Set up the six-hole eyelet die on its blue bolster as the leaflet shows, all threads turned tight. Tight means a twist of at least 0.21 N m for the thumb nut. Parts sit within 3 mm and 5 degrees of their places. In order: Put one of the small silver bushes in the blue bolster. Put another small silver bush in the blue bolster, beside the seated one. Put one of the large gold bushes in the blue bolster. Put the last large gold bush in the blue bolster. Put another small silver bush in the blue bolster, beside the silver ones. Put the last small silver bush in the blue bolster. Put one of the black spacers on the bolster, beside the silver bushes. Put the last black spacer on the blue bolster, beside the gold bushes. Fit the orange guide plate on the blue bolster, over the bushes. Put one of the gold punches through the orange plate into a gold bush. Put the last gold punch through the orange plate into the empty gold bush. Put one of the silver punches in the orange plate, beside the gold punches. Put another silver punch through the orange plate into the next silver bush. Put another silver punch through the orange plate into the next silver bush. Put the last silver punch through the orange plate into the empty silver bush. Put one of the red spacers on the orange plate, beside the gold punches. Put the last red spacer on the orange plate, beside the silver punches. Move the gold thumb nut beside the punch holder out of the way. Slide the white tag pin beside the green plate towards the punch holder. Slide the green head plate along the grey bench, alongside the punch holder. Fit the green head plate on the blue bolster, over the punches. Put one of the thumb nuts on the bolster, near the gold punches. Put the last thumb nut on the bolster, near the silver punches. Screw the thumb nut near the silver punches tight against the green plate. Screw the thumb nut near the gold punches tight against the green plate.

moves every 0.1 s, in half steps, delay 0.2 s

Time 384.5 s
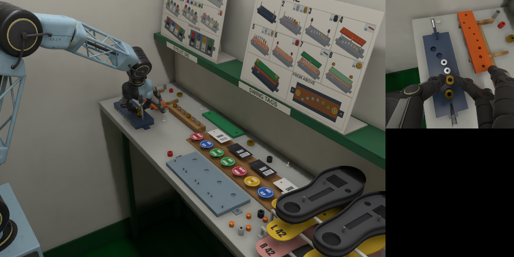C530 R446682601488586549596497529015t500480676i530595676m500518678r470596676e392569486

R502504490523500509500
R503502495515500505500
hold
hold
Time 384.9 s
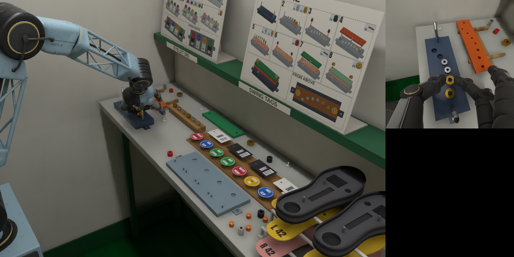C530 R446683599484577561596497529015t500480676i530595676m500518678r470596676e395568481

hold
hold
Rt500503499m500494498r500499500
Rt500499500m500499500r500499500
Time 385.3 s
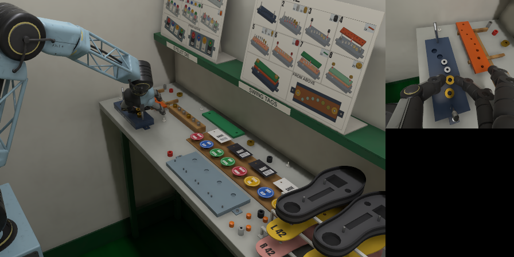C530 R446683599484577562596497529015t500480676i530595676m500518678r470596676e396568480

Rm500501500r500501500
Rt500499500r500501500
Rt500499500m500501500
Rt500498500m500501500
